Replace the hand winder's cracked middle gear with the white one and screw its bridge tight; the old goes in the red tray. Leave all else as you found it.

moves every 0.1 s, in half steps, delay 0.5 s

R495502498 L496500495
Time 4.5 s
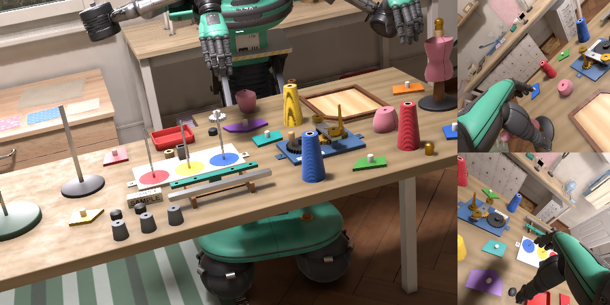C525 R483613638500600499509499400096t515488623i521606624m504606625r487607622l472604602e395586680 L598613644501600500490500600096t515512623i521394624m504394625r487393622l472396602e609622724

hold
R497504497 Li501500500r500511501l500502501
Li502500500m501500500r500542494l502524507
Lm502500500r502564467l506554496
Li502500500r503552448l507561468
Lr502524456l504538454
Ll502512463
Lr500500495l500500483
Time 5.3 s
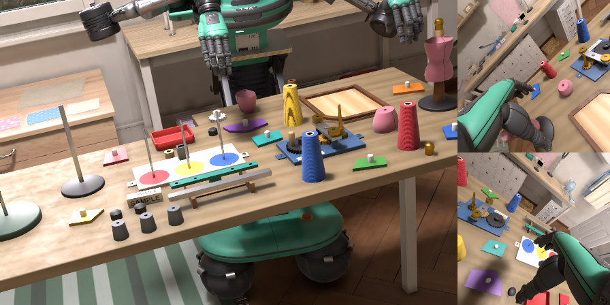C525 R483613638499600498509498400096t515488623i521606624m504606625r487607622l472604602e394586680 L597613644501600500490500600096t515512623i522394624m504394625r487400622l472398603e609622724

Li500502501r500499495l501500494
L493504492500502500500t500494501i500509501m500506500
L488506485501506502500t500489501i500514501m500512500
L476512475501514502500t500489501i500512500m500512500r500500499
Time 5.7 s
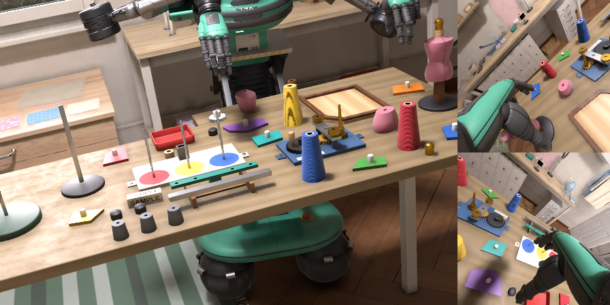C525 R483613638499600498509498400096t515488623i521606624m504606625r487607622l472604602e394586680 L598613644501600500490500600096t515512623i524395624m506394625r490461572l478462570e609622724

L463518462500522500500t500487500i500510499m500512500
L449526448500532500500t500487500i500511500m500512500
L437530433500540500500t500487500i500512500m500512500
L430534425501546502500t500487500i500513500m500512500
